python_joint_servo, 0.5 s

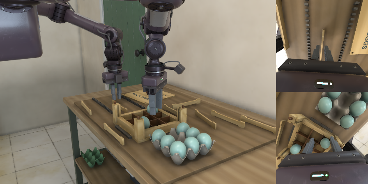R joints 86 38 -105 98 -72 -6 25, 463 -154 115, 2 1 -100, -83 -56 -2, 52. L joints 82 38 -108 88 -67 -6 47, 486 199 65, 0 0 -100, 100 -6 0, 16. Torso joints 847. Base. Camera -20 -838 416, 50 82 -28, 85 -52 -3
right.servo_j([1.504, 0.668, -1.826, 1.716, -1.264, -0.101, 0.441])
right.gripper.move(0.052)
left.servo_j([1.434, 0.659, -1.884, 1.534, -1.172, -0.098, 0.815])
left.gripper.move(0.016)
torso.move(0.847)
base.move(0.000, 0.000, 0.000)

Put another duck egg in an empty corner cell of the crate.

right.servo_j([1.453, 0.980, -1.827, 1.902, -1.248, -0.170, 0.914])
left.servo_j([1.435, 0.662, -1.884, 1.532, -1.171, -0.096, 0.811])
